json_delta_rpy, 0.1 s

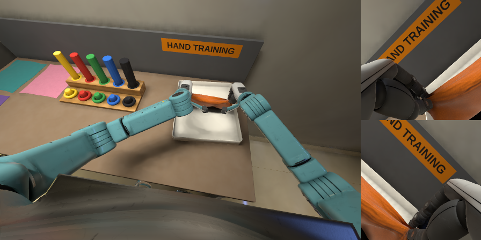R 589 -159 919, 37 3 -93, 93 7 37, 2, tips 13 32 124, 21 45 124, 4 53 124. L 574 47 918, 37 2 -93, -93 -7 -37, 0, tips 19 -46 123, 21 -59 126, 5 -46 123. Base. Head 9 57. Camera 116 10 1413, 53 8 -84, 15 -99 0

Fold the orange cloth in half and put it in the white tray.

{"right": {"position": {"x": -1.6, "y": -0.7, "z": 0.2}, "grip": 0.00}, "left": {"position": {"x": -1.4, "y": 0.4, "z": -0.3}}}
